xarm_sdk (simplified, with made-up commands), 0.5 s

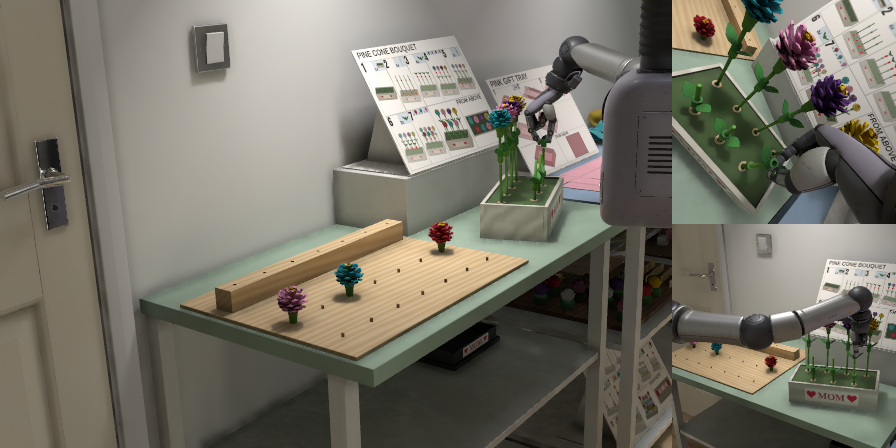R 264 -672 939, -19 -1 -98, 98 -3 -18, 0, tips 12 31 104, 13 49 105, 6 38 53, -9 36 47. Base. Camera 102 1307 1311, 31 -91 -27, -95 -31 -5
arm.set_servo_cartesian([264.1, -672.0, 938.9, -169.4, 1.1, 88.7])
arm.set_gripper_position(4)
arm.move_thumb(12.3, 30.8, 104.3)
arm.move_index(13.2, 49.2, 105.5)
arm.move_middle(5.8, 38.3, 52.6)
arm.move_ring(-9.0, 35.6, 47.2)
base.move(0.0, 0.0, 0.0)

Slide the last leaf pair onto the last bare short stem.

arm.set_servo_cartesian([264.8, -672.7, 929.5, -169.5, 1.3, 89.1])
arm.set_gripper_position(0)
arm.move_thumb(12.7, 39.1, 101.4)
arm.move_index(14.4, 40.4, 102.0)
arm.move_middle(5.8, 37.6, 53.3)
arm.move_ring(-9.1, 35.6, 47.1)
base.move(0.0, 0.1, 0.0)
